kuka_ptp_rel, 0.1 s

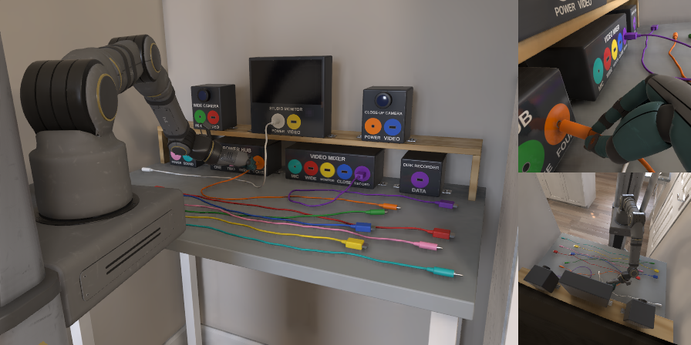R joints -15 73 -4 65 98 -52 16, 676 -30 36, 79 -16 -60, -19 -98 1, 0, tips 13 31 104, 14 46 105, 5 37 60. Torso joints 580. Base. Camera -433 -444 363, 91 32 -28, 32 -95 -3

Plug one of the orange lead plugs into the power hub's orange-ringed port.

PTP_REL {A1 0.02, A2 -0.07, A3 -0.02, A4 0.08, A5 -0.02, A6 0.04, A7 0.01}
SET_middle({middle_x 0.0, middle_y 0.0, middle_z -1.6})
